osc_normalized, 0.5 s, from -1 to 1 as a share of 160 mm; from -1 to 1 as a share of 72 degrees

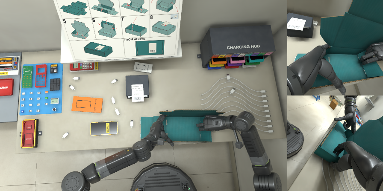R 486 -203 850, 2 2 -100, 5 100 2, 29, tips 14 31 124, 23 74 125, 6 74 124, -10 43 56, -21 41 54. L 488 -17 869, -5 -77 -64, -98 -7 16, 96, tips 13 31 114, 23 -137 104, 5 -127 121, -9 -33 68, -20 -34 62. Base. Camera 421 125 1984, 22 -1 -98, -6 -100 0

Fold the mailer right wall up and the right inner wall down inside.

[-0.002, 0.004, -0.002, 0.000, 0.000, 0.000, 0.67, -0.002, -0.042, 0.018, 0.007, 0.017, 0.000, 0.000, 0.022, 0.007, -0.006, -0.001, -0.013, -0.004, 0.005, -0.010, 0.000, 0.000, 0.000, 0.000, 0.000, 0.000, -1.00, 0.000, 0.000, 0.000, 0.000, 0.000, 0.000, 0.000, 0.000, 0.000, 0.000, 0.000, 0.000, 0.000, 0.000, 0.000, 0.000, 0.000, 0.000]
